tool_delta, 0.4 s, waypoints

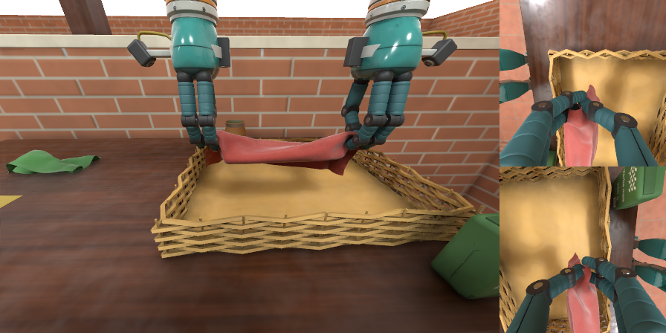R 174 91 257, 0 100 -4, 1 -4 -100, 0, tips 0 -6 143, 12 7 145, -12 7 146. L -67 91 257, 1 100 -5, -1 5 100, 0, tips 0 3 143, 12 -2 144, -12 -9 146. Base. Head 0 29. Camera 260, 0 48 88, 100 0 0

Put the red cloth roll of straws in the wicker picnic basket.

R497517587464500499500t500514493i500488495m500488494 L504478587535501500500t500487493i500509496m500514494 B500500500
